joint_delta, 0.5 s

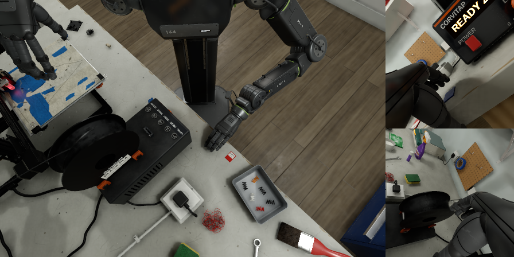R joints 1 138 36 108 124 -70 41, 417 -224 422, 0 0 -100, 100 0 0, 81, tips 13 -10 103, 18 89 104, 3 90 105, -11 90 102, -24 88 86. L joints 8 49 -40 126 18 -25 26, 448 85 -6, 43 -38 -82, -62 54 -57, 81, tips 13 10 103, 18 -89 104, 3 -90 105, -11 -90 102, -24 -88 86. Torso joints 750. Camera 686 60 715, -36 -7 -93, -2 100 -7

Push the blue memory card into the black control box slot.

L459512513494483536500500t500500500
